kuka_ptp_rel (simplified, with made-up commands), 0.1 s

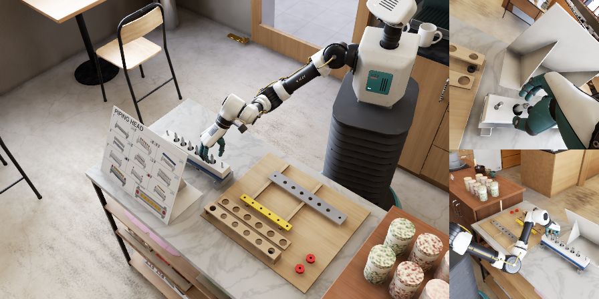R joints 32 46 99 24 -92 39, 526 -516 926, 4 2 -100, 79 -62 2, 39, tips 15 20 125, 24 74 125, 6 74 125, -10 41 62, -22 40 57. Torso joints 264. Base. Camera 1520 45 2160, -61 -32 -73, -40 91 -6

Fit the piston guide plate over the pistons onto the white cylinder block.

PTP_REL {A1 0.73, A2 -2.45, A3 2.49, A4 -1.71, A5 -2.85, A6 -0.88}
GRIP(58.0)
